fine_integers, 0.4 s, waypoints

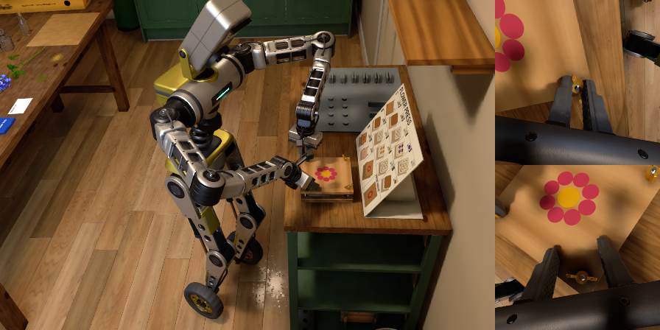R 428 24 73, 19 63 -75, 95 -30 0, 46. L 353 133 73, -1 0 -100, -100 -1 1, 13. Base. Camera 970 -1070 1253, -44 60 -67, 84 53 -8
42817,2376,7270,-21007,-15426,-7843,4550,35274,13308,7281,22292,-22048,-133,1308,0,0,0

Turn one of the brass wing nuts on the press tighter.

42790,2292,6387,-21142,-15509,-7697,4588,35364,13416,7386,18669,-25141,-84,54,-9,-7,1
